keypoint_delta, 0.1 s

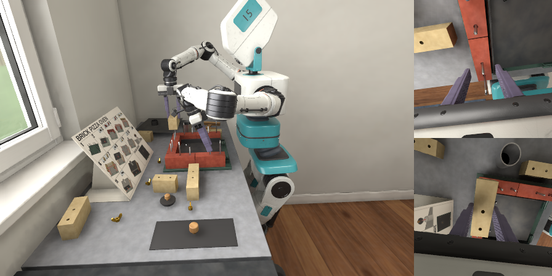R -190 331 1149, 0 100 0, 100 0 2, 44. L -5 410 923, 34 94 1, -2 0 100, 59. Base. Camera 521, -1 37 93, 100 3 0

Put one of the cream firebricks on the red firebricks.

R501504499508500503488500501 L500500500501500500501500500
